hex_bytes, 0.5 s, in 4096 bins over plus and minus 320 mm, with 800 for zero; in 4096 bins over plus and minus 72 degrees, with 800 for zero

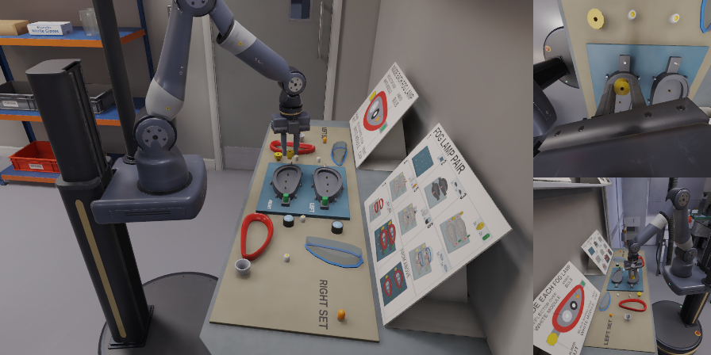R 70 526 1023, 1 100 -1, 98 -1 18, 26. Base. Camera 625, 0 52 85, 100 1 0

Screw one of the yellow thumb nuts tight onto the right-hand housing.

89984A87A8008017D4D74800800800
